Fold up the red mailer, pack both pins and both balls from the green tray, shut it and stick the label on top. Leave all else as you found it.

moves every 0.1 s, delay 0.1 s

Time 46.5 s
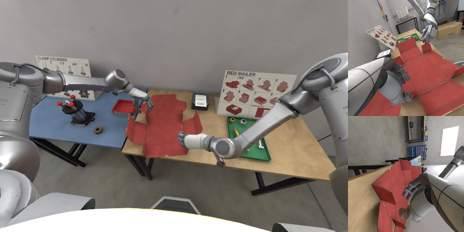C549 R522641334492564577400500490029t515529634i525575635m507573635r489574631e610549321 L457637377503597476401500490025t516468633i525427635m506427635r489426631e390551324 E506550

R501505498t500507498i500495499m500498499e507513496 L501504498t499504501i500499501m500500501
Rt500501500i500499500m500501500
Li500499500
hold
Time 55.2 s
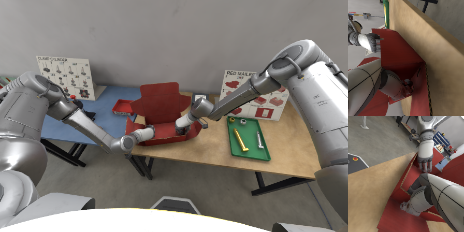C549 R518658353512599508402513488001t517539635i519555634m507556635r489555632e587539331 L462659358476561576403493476000t517459634i528446634m506446634r489447630e393559326 E506550

R500496500i500502500m500502500r500502500 L498509497502500502500t504468485i494513493r500502499
R500489502502499501500t500497499i500506500m500506500r500506500 Lt504469485i498516492
R500477505505498503500t499493500i500512501m500508500r500508499 Lt504469485r500503499
R500468507507497504500t498489500i502513501m500508500r500511499 Lt504469485
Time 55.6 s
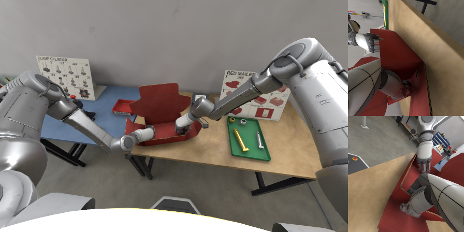C549 R518655354511599510402512488006t516537634i520558633m507560634r489559632e590536329 L461659357476563574403491476000t517458634i524445635m506445634r489446630e394559326 E506550

R499465507508497505500t498489500i504515502m500509500r500513500 Lt504469485r500502499
R503466510508497506500t498490500i504516501m500509500r500516500 Lt504468485i495514493r500503499
R511469515510498506500t498490500i503515501m500510500r500514500 Lt504468485
R520471519511499507500t499492500i502510500m500513500r500511500 Lt504468485
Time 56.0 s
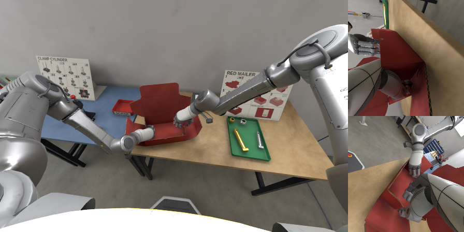C549 R518640359503597522401506485033t514525634i523577635m507572635r489576631e600530326 L462659357476561575403492475000t517459634i527445634m506446634r489446631e394559326 E506550

R525472521512499508500i501504500m500510500 Lt504468485
R532476518510499507500 Lt504468485
R539482513505500506500 Lt504468485
R544490508500500507500 Lt504468485
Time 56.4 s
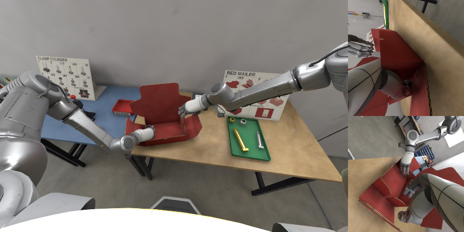C549 R529629367493593537401499484049t513518634i525583635m507584635r489584631e618532316 L461659357476561575403492475000t517459634i526446634m506446634r489447631e393559326 E506550

R546497507498500509500 Lt504468485
R548502506498500511500 Lt504468485
R548506506498500511500 Lt504468485
R535515506499501512500 Lt504468485
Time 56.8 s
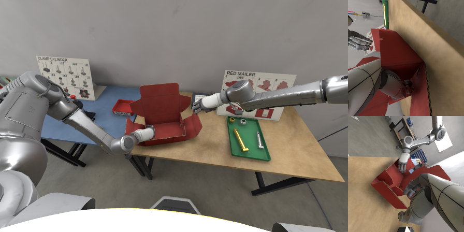C549 R548628370481592535402485484049t513518634i525583635m507584635r489584631e633542304 L461659357476561575403492475000t517459634i526446634m506446634r489447631e393559326 E506550

R512530506500501512500 Lt504468485
R494541505501501512500 Lt504468485
R487544505502501512500 Lt504468485
R484533503502502513500 Lt504468485
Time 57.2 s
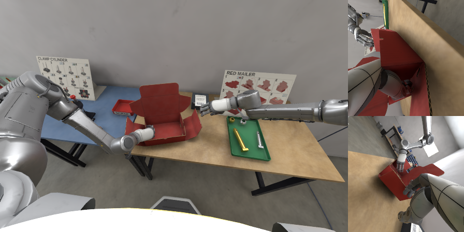C549 R552640373465587535406469485049t513518634i525583635m507584635r489584631e634564301 L461659357476561575403492475000t517459634i526446634m506446634r489447631e393559326 E506550

R480513499500501514500 Lt504468485
R477498496499501514500 Lt504468485
R476493496498500514500 Lt504468485
R474493496498500513500 Lt504468485
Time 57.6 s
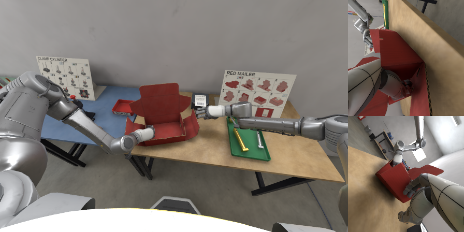C549 R543644373449579535414451487049t513518634i525583635m507584635r489584631e631577299 L461659357476561575403492475000t517459634i526446634m506446634r489447631e393559326 E506550

R473494496499500511500 Lt504468485
R470495495499500510500i500501500 Lt504468485
R470498495499500508500 Lt504468485
R469501495499500505500 Lt504468485
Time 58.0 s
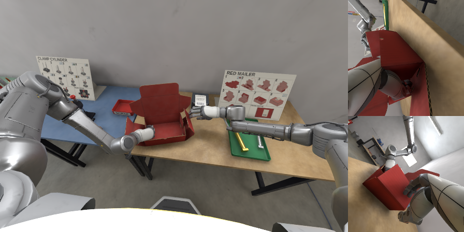C549 R532642371437571532423437488049t513518634i525583635m507584635r489584631e627584299 L461659357476561575403492475000t517459634i526446634m506446634r489447631e393559326 E506550

R470502495500501504500 Lt504468485
R471503495501501501500 Lt504468485
R473504495503501495500 Lt504468485
R476505496504502490500 Lt504468485
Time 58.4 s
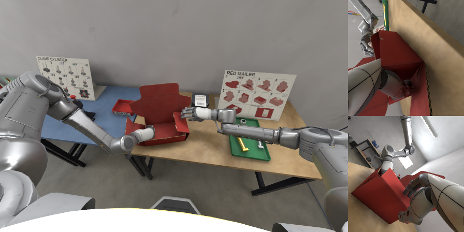C549 R520643369435569533425435488049t513518634i524584635m507584635r489584631e623590300 L461659357476561575403492475000t517459634i526446634m506446634r489447631e393559326 E506550

R479507496505503488500 Lt504468485
R485509496506503490500i501500500 Lt504468485
R492512497506503495500 Lt504468485
R497514497506504501500 Lt504468485
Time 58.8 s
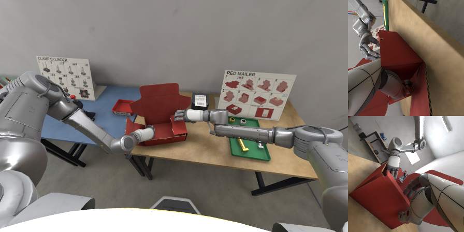C549 R513646368447574541416447487050t513518634i525585635m507584635r489584631e621592300 L461659357476561575403492475000t517459634i526446634m506446634r489447631e394559326 E506550

R500516498505504505500i500499501 Lt504468485
R502513499504503505500 Lt504468485
R501507499 Lt504468485
R500503500i500498500 Lt504468485
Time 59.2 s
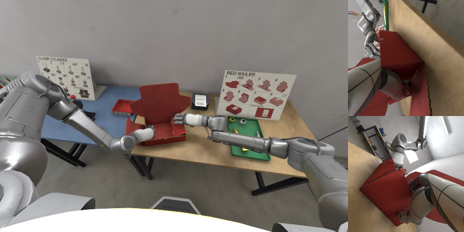C549 R513652368445569548418444487050t513518634i525585636m507584635r489584631e619602293 L461659357476561575403492475000t517459634i526446634m506446634r489447631e393559327 E506550

Lt504468485
R500500500i500498499 Lt504468485
Ri500498499 Lt504468485
R500500500501500498500t500503500m500497500r500496500 Lt504468485
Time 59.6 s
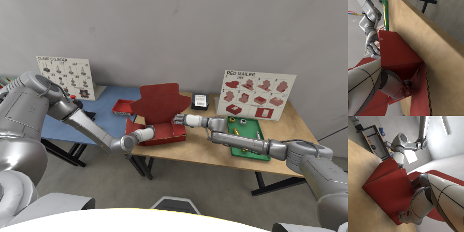C549 R513652368445569548418444487050t513518634i525584636m507584635r489584631e619602293 L461659357476561575403492475000t517459634i526446634m506446634r489447631e393559327 E506550

R500501500504501494500t501505500i500499500m500496500r500495500 Lt504468485
R500501500507501490500r500495500 Lt504468485
R500501500507501489500t501504500i500500501m500496500r500495500 Lt504468485
R500501500507501489500t501503500m500496500r500495500 Lt504468485
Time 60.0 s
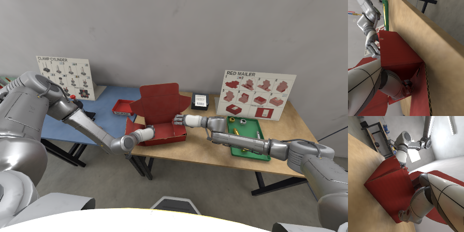C549 R513652369452570553413453484044t514522634i525585635m506580635r489579631e620600294 L461659357476561575403492475000t517459634i526446634m506446634r489447631e393559327 E506550

R500502500507502490500t500503501m500499501r500495500 Lt504468485
R500502500507502490500t500503500i500499499m500501500r500495500 Lt504468485
R501502500507501489500t501504500r500495500 Lt504468485
R501502500507501489500t501505500m500501500r500495500 Lt504468485
